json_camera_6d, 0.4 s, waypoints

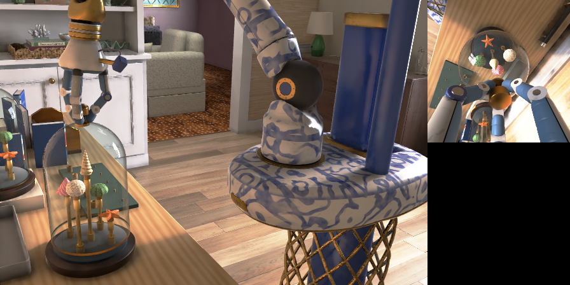R -263 -54 839, -12 96 26, -85 3 -52, 12, tips 0 -14 146, 13 7 147, -13 6 147. Base. Camera 547, 4 -94 -33
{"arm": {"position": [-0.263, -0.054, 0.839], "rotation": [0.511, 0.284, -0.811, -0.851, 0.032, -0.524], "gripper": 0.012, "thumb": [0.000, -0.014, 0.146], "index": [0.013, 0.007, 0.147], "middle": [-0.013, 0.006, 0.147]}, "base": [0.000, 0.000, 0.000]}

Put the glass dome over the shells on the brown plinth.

{"arm": {"position": [-0.264, -0.037, 0.845], "rotation": [0.510, 0.284, -0.812, -0.851, 0.030, -0.525], "gripper": 0.000, "thumb": [0.000, -0.006, 0.143], "index": [0.000, 0.000, 0.139], "middle": [-0.002, 0.000, 0.141]}, "base": [0.000, 0.000, 0.000]}
